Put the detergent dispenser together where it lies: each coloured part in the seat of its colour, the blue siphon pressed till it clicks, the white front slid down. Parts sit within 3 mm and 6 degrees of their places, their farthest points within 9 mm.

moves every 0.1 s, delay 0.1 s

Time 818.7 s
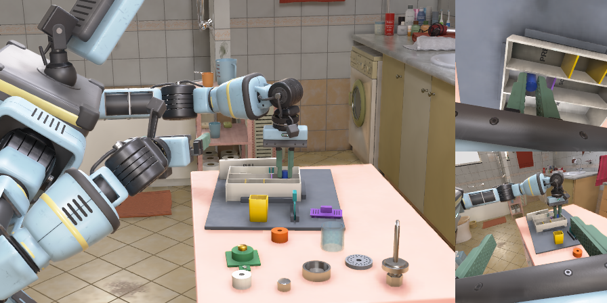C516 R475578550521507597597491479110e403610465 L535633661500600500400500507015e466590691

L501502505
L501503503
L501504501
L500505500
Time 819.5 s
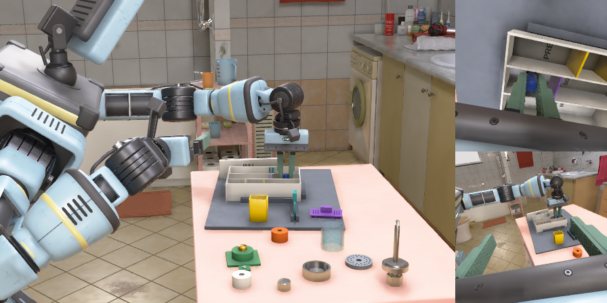C516 R475578550521507597597491479110e403610465 L536637663500600500400500507015e466592691

L500505500
L500505500
L500505500
L500505500
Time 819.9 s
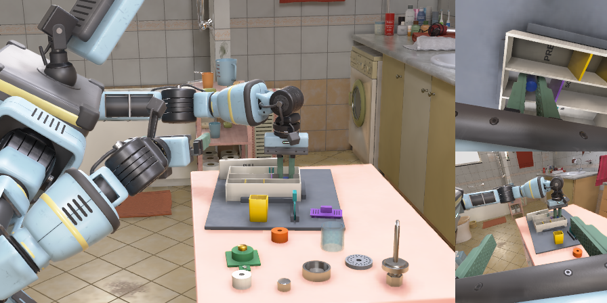C516 R475578550521507597597491479110e403610465 L536639663500600500400500507015e465593691

L500505500
L500507500
L500508500
L500510500
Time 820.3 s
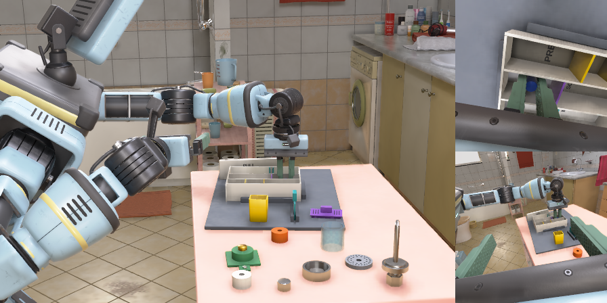C516 R475578550521507597597490479110e403610465 L536640663501600500400501507015e465594692

L500512500
L500513500
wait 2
L500507500500500501517
L500500500
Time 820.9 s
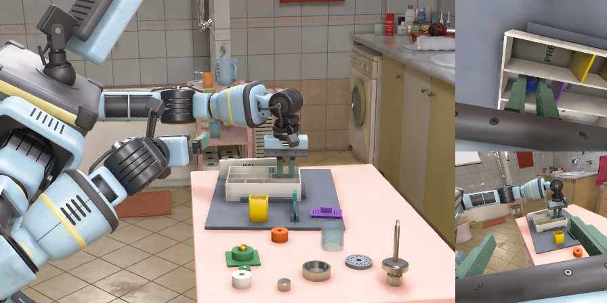C516 R474578550521507597597490479110e403610465 L536640663501600500400501507015e465594692

L500490500
L501477498500498499500
L504475491499491497500
L509478484498483494500
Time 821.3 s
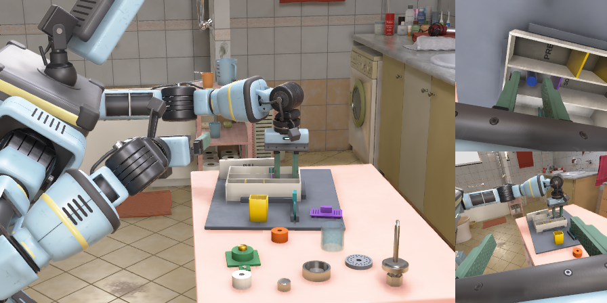C516 R475578550521507597597491479110e403610465 L537635663501600500400501504032e466592691

L513486477498476492500
L514493474497473491500
L514497472495472491500
L515499472494471491500
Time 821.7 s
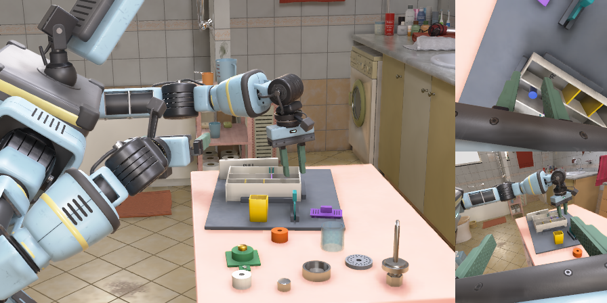C516 R475578550521507597597491479110e403610465 L542629653513599498406512468032e467589687

L515499473493471492500
L515499473492471492500e502507483
L515499472491472491500e502507484
L514500472490472491500
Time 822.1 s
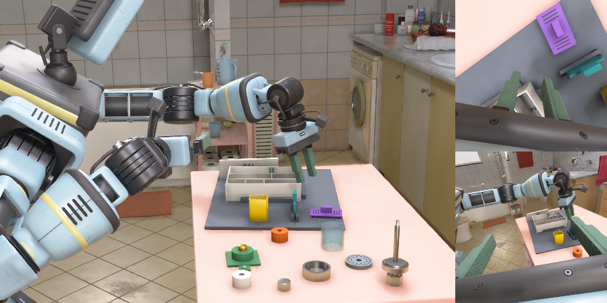C516 R475578550521507597597491479110e403610465 L549629641527596496430517430032e468590680

L514501473489472492500
L514503473488473492500
L514507474488474492500
L512511478488476493500
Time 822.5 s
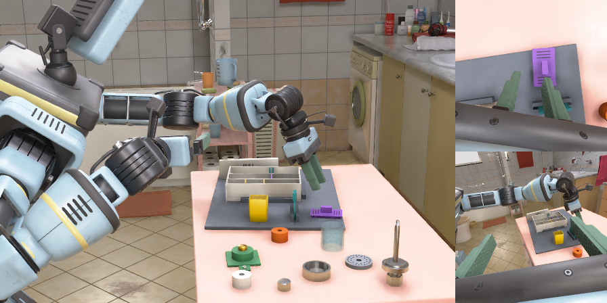C516 R475578550521507597597491479110e403610465 L555630629541591494466509406032e468592673

L508514485491484495500
L504513493495492497500
L501509498498497499500
hold
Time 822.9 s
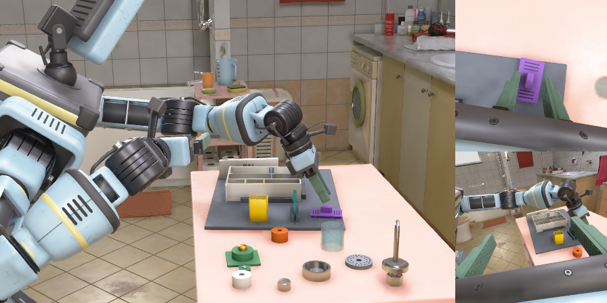C516 R475578550521507597597491479110e403610465 L558635623548588493486500401032e468597669

hold
L500506500
L500511500500500499500
L500513500
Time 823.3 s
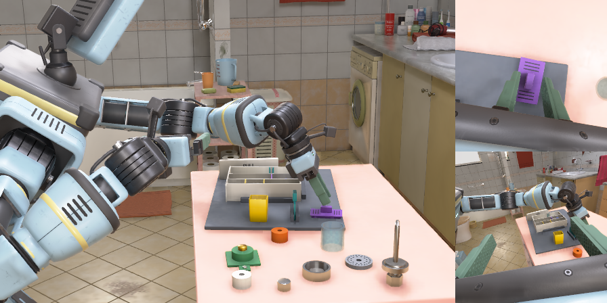C516 R475578550521507597597491479110e403610465 L558637623548587493486500401032e468598669

L500512500
L500509500
L500506500
hold
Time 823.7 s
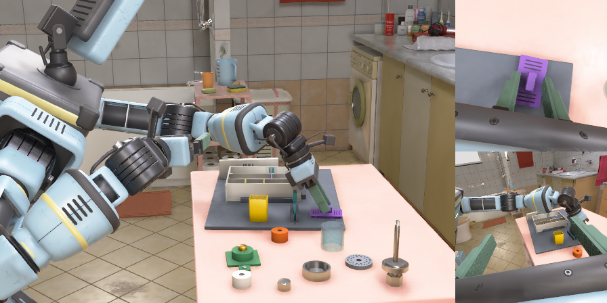C516 R475578550521507597597491479110e403610465 L558641623549587493487500401032e467600669

hold
hold
L500500500500500500468
hold
hold
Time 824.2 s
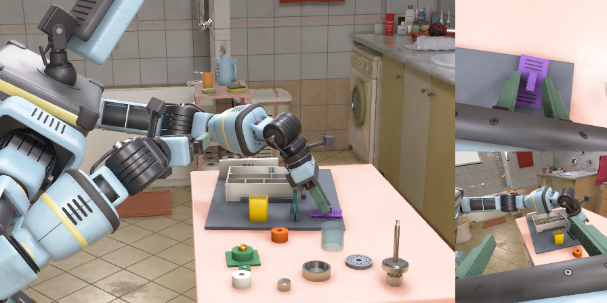C516 R475578550521507597597491479110e403610465 L558642623549587493487500401028e467601669

hold
hold
hold
L500495500
L500486500
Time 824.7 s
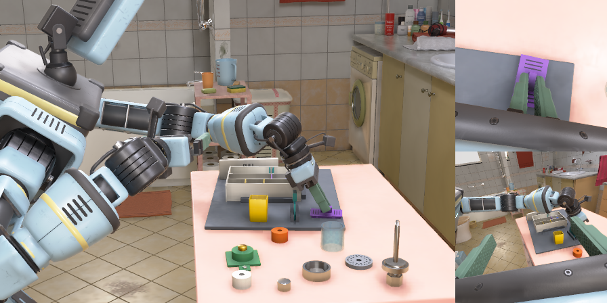C516 R475578550521507597597491479110e403610465 L558642623549587493487500401010e467601669

L498475505500499500500
L494466513499498501500
L487467524499498502500
L481474536498498502500
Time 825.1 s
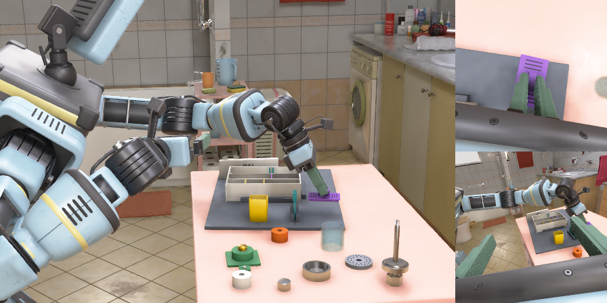C516 R475578550521507597597491479110e403610465 L556630627548587493488499401010e468596673

L478484543498498502500
L476493547498497502500
L476497546498497502500
L477499544498498503500
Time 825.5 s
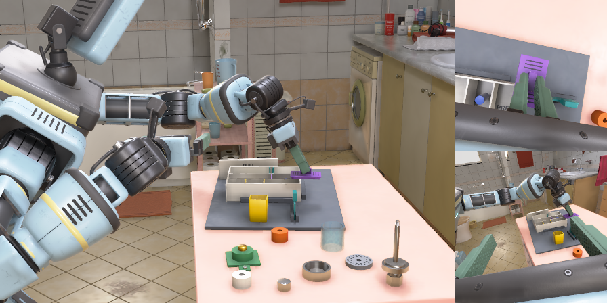C516 R475578550521507597597491479110e403610465 L546624646547588493492496400010e464597693

L479501539498498503500
L482504533499498502500
L487507524
L493511513
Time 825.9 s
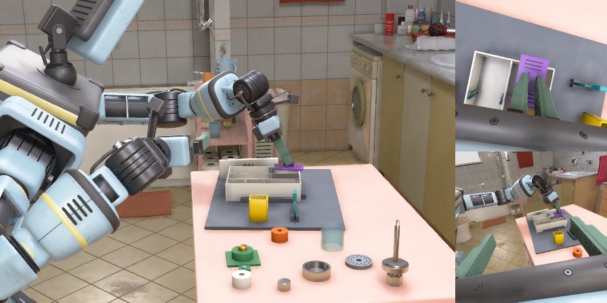C516 R475578550521507597597491479110e403610465 L538624661545589492495494400010e457600710

L498510505
hold
L500501500
L499500500499499500500
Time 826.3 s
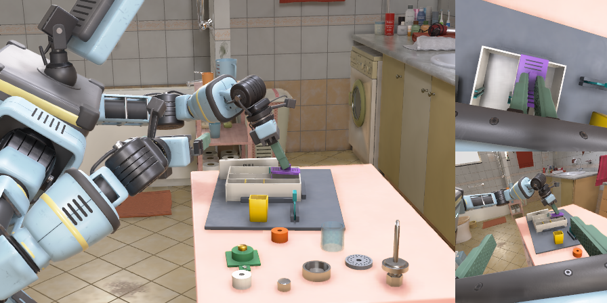C516 R475578550521507597597491479110e403610465 L537628664544589492495494400010e455602713

hold
L500500500500500500500
L501501500
L500503499500501500500
L500505499
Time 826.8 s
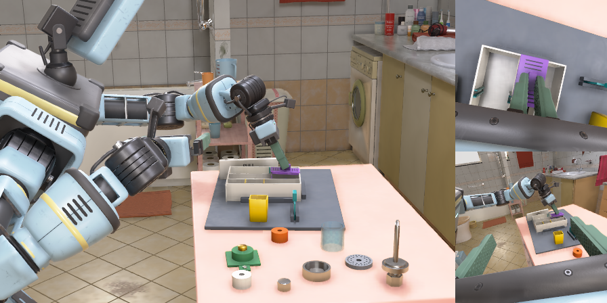C516 R475578550521507597597491479110e403610465 L536628664544589492496493400010e455602713

L500505499
L501504501
L502503502
L502502502501500499500
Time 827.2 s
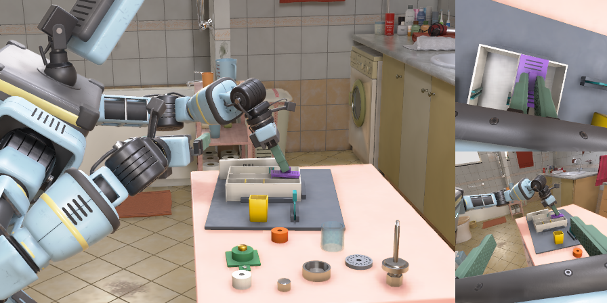C516 R475578550521507597597491479110e403610465 L537630663544589491495493400010e454603713

L501502501503500497500
L499503500505500496500
L499505499504500497500
L499504499502500498500
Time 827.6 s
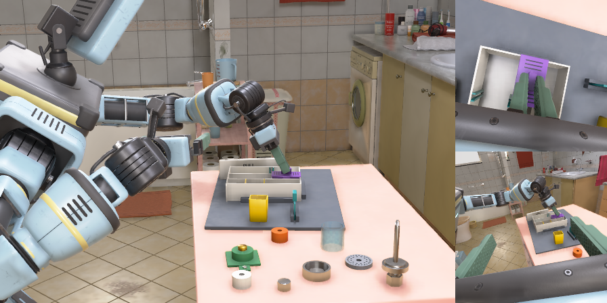C516 R475578550521507597597491479110e403610465 L537631664547588495495497400010e454603714

L499502499501500499500
hold
hold
L500502500500500500540
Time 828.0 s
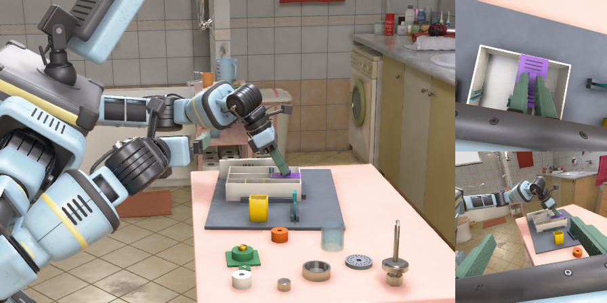C516 R475578550521507597597491479110e403610465 L537631663549587497495500400010e454604714

L500502500500500500540
L500502500500500500540
L500500500500500500528
hold
